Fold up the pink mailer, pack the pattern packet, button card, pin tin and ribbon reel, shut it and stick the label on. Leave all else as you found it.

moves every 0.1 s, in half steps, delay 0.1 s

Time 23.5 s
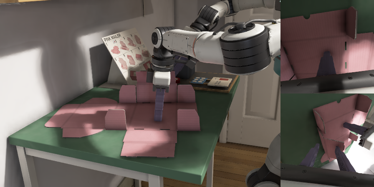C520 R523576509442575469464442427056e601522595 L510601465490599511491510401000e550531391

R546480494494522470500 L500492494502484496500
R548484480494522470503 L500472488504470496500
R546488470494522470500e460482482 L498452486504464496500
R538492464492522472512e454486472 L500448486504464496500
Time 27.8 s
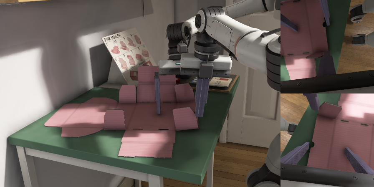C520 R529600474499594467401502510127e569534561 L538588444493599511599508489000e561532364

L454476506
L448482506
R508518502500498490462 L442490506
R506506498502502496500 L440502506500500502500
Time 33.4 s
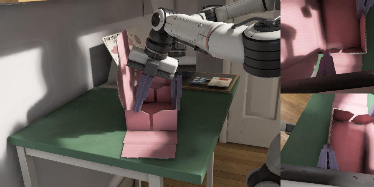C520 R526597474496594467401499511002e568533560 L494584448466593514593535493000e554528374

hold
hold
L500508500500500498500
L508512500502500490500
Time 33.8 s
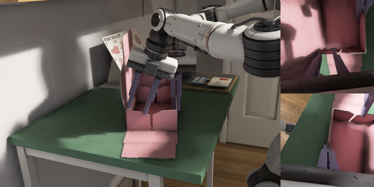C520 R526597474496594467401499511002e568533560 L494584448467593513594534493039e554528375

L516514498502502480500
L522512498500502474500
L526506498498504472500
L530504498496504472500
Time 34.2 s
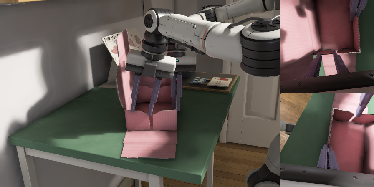C520 R526597474496594467401499511002e568533560 L498586447481597514598520492039e554528376

L528506498496504476500
L518516498500502486500
L512526500502500492500
L508528498
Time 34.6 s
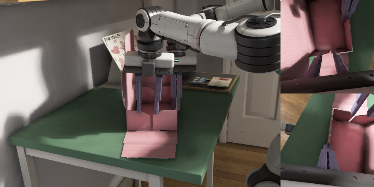C520 R526597474495594467401499511002e568533560 L502586447493599514599508490038e552527379

hold
hold
R502520500500502498527
hold
hold
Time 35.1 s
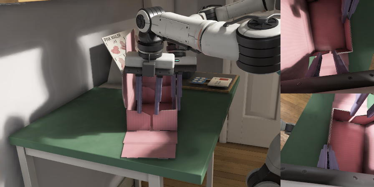C520 R526597474495594468401499511006e568533560 L502586447493599515599508490038e552528379

hold
hold
hold
R500478508
R500436522
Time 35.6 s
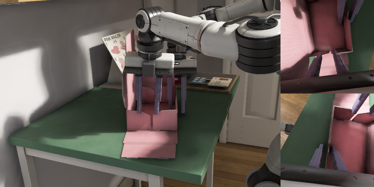C520 R526599475496594467401500512029e569534560 L502586447494599515599508490038e552528379

R504412538502498502500
R514418548502496504500
R522440554502490510500
R526464556504482518500e536472558
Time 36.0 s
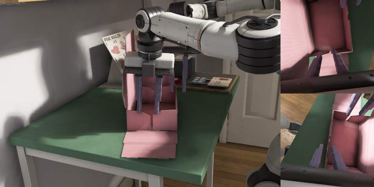C520 R529582483493594468401496510029e571526567 L502586447494599515599508490038e552528379

R530480556506476524500
R532490558506474526500
R534494562506474526500
R534496564506474526500
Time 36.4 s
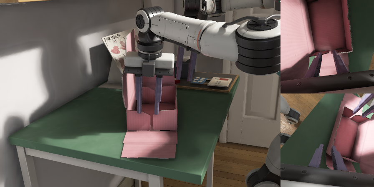C520 R536577496481593469403477492029e581522581 L502586447494599515599508490038e552528379

R530496564506476526500
R522498564506476526500
R516502566506476526500
R508504568506476526500
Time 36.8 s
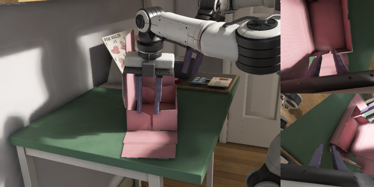C520 R542576510467589468413458473029e599520595 L502586447494599515599508490038e552528379

R502506570506474526500
R494506570506474526500
R484506562506476526503
R472506552506476526500
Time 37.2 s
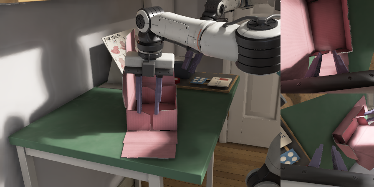C520 R542577525456582465430444456029e622516602 L502586447494599515599508490038e552528379

R462504542506476526513
R450502532506476528500
R440502520506476528510
R432500512506474526500
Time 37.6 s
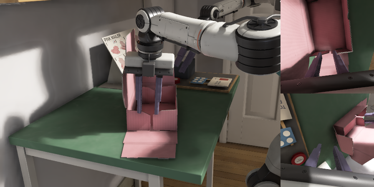C520 R533578534446574459453433442051e630514603 L502586447494599515599508490038e552528379

R428498504506474526510
R430498496506476528500
R436500478506482530500
R440498454506488534500e456520490
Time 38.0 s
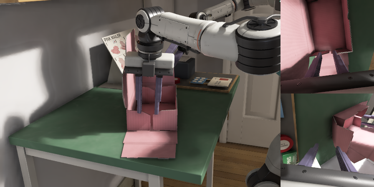C520 R518577534440564451478429433062e623518602 L502586447494599515599508490038e552528379

R458498450504494528500
R480496470500498516500
R496500492500500504500
hold
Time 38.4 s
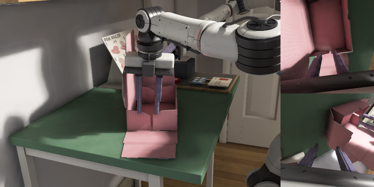C520 R511577526433554450493428431062e617522600 L502586447494599515599508490038e552528379

hold
R496502476
R494504452
R492504442
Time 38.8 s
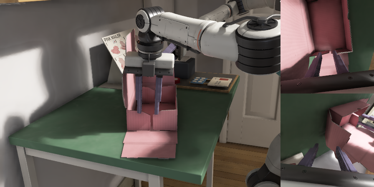C520 R511577522433555450493428431062e616522600 L502586447494599515599508490038e552528379

R492504442
R492508432502500500500
R490514424506500500496
R492516438516500498500
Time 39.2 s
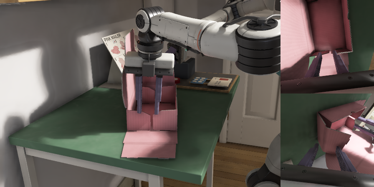C520 R509578508433555451493429430062e607529596 L502586447494599515599508490038e552528379

R494518458526500496495
R496520476534500496500
R498522486536500496500e444498466
R498524492536498494497
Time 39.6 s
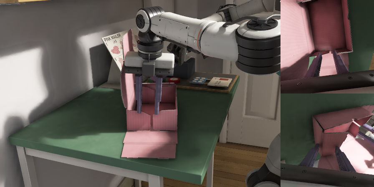C520 R508581500434565464491445417057e595534589 L502586447494599515599508490038e552528379

R498524494536498494493
R498526498538500496500
R498528498536500496496
R498528502536500494500
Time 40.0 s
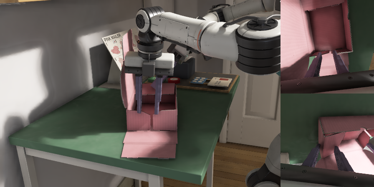C520 R508585500436575483490470405046e584533580 L502586447493599515599508490038e552528379

R498530500536500494494
R498534504534500496495
R500538504528500496490
R500538508516500496485
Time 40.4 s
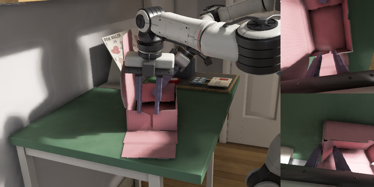C520 R508591500438578503490495401040e575533570 L502586447493599515599508490038e552528379

R500530512506500498469 L508522498498504496506
R500522516 L510492506498516498500
R500516510 L512458518498532500497
R500512510 L508446540500538504500
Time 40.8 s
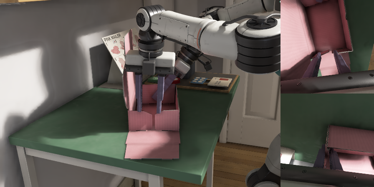C520 R509595502439579506491500400013e574535569 L504584448495599515598507482044e552527379

L504456556500538506473
R498512506 L502480574500538506500
L499494584500538508483
L499500590500538508500
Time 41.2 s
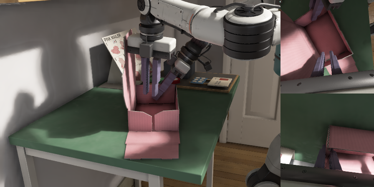C520 R509595502438579505491500400011e575535570 L505576461495599516588512454007e549523387

L499500590500536506500
L499500590500536506500
L499500590500538508500
L499500590502538508500
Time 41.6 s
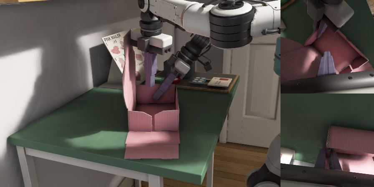C520 R509595503438579506491500400010e575535569 L505576481495598517571515431000e546521403

L499504588502536508500
L499518580500534508500
L502532570500532506500
L502540542502520504500
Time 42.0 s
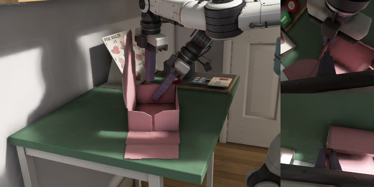C520 R509596503438579506491500400010e575535569 L506578499495598519549519415000e547519421

L500542516
R500508504 L498544500
L498552500
L498556498
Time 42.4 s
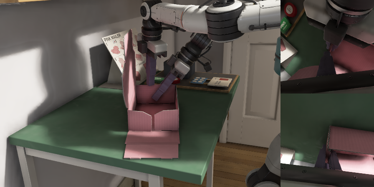C520 R509596503438579506490500400010e575535569 L506583503494598521543521412000e549521426

hold
hold
hold
hold
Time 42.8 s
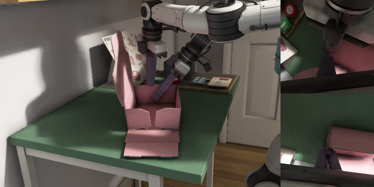C520 R509596503438579506490500400010e575535570 L506583503494597521543522413000e549522426

hold
hold
hold
hold
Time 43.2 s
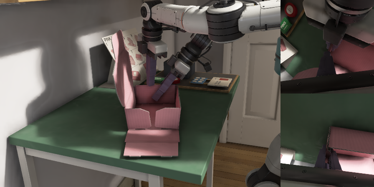C520 R509596503438579506490500400010e575535570 L506583503494598521543522413000e549522426

hold
L498556498
hold
R498504500 L498556498
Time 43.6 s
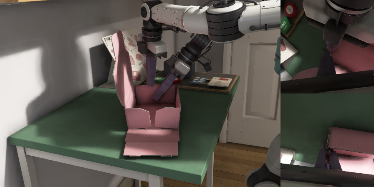C520 R509596503439579506490500400010e575535570 L506583503494598521543522413000e549522426

hold
hold
hold
hold
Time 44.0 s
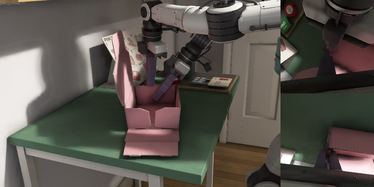C520 R509596503439579506490500400010e575535570 L506583503494598521543522413000e549522426

hold
hold
hold
hold
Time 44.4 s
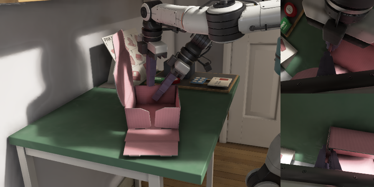C520 R509596503439579506490500400010e575535570 L506583503494598521543522413000e549522426

hold
L496514484
L496478466496500498500
L494462434494506502500
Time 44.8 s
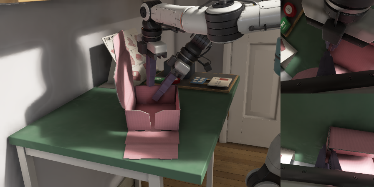C520 R509596503439579506490500400010e575535570 L506583501495598520543520412000e549522425

L497462412494514506500e486494422
L497484398492516504500
L497498394492516504500
L497502394492514504500
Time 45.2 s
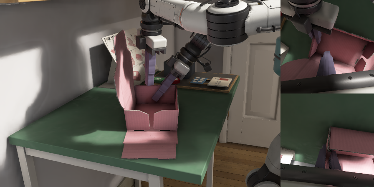C520 R509597503439579506490500401009e575535569 L505577482493598516534517408000e546520409

R500500500500500500506 L497500394492514504500
L497500396492516504500
L497502396492516504500
L499502396492516504500
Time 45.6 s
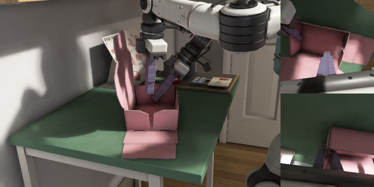C520 R509596503439579506490500400015e575535569 L504577459491599512522514404000e548520390

L499502396492514504500
L495508396492514504500
L493514398492516504500
L493520400494516504500
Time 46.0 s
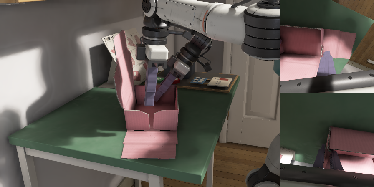C520 R509596503439579506490500400015e575535569 L503578437488599508511509401000e553520373

L491526400494516504500
L491532402492516504500
L491538406492514504500
L492556426492514506500
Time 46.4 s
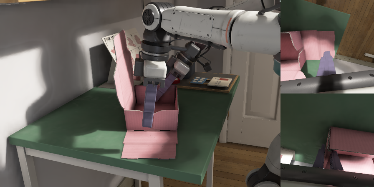C520 R509596503439579506490500400015e575535569 L501584415485599505498504400000e562521359

L494570448492516506500
L496550476
L498518492
hold
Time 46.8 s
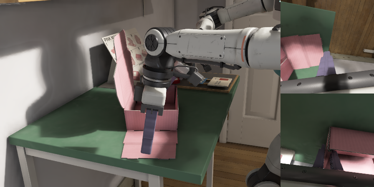C520 R509597503439579506490500401015e575535569 L500595406483599502490500401000e567524354

hold
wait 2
L500498502
hold
hold
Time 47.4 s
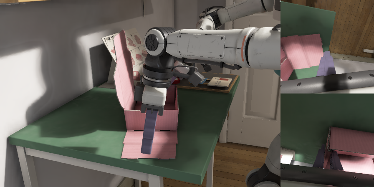C520 R509597503439579506490500401015e575535569 L500594406483598502490500401000e567524354

hold
R500500500500500500484 L502520500
L502538498
L502538498
L500524502
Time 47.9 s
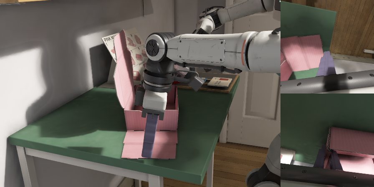C520 R509597503439579506490500401009e575535569 L500598406483599502490500401000e567526354

L500512508
L502504512
L502502516
L502500516
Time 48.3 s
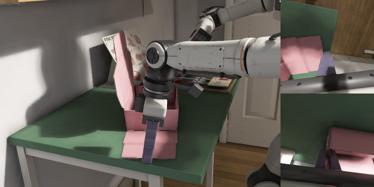C520 R509596503439579506490500401009e575535569 L500601407483598502490500400000e566527355

L500492514
L498484512
L498474512506500506500
L500468516512500512500
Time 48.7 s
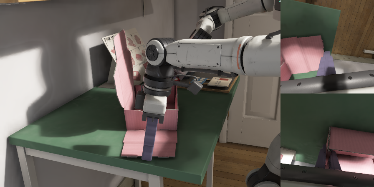C520 R509597504439579507490501401009e575535570 L500600408483599501490499400000e566527356

L502464520522500514500
L504462526528500514500
L504464532532500516500
L504468536532498516510
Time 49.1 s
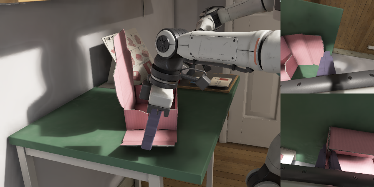C520 R509597504439579507490501401009e575534570 L500593410473596512491510401000e571525349

L506476538532496514508
L506482540534496514522
L508482542534496514500
L506478540534494512540
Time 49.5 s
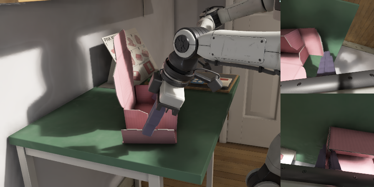C520 R509597504439579507490501401009e575535570 L501587417462586532491532406000e580525343

L506476540536492512500
L504480542536492514540
L504490542532490514523
L506498544530488514507
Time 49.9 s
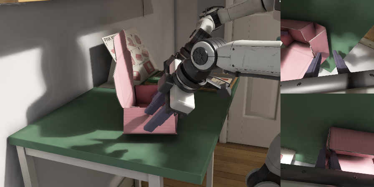C520 R509597504439579507490500401009e575535570 L502582426451571550492554416049e587526339

L506502548530492508500
L506504544526498500500
L504504526516502498500
L502504508
